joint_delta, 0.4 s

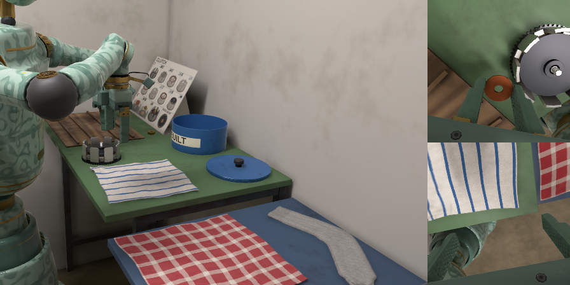R joints 100 46 -78 124 141 -125 96, 407 -176 187, 0 0 -100, 43 -90 0, 110. L joints 80 53 -77 141 121 -121 98, 334 191 90, 0 1 -100, -49 -87 -1, 35. Torso joints 276. Base. Camera 541 -1266 537, 11 94 -32, 99 -9 7

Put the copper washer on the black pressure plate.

R500499500500500500501500 L525326446461492488522465 B500500500
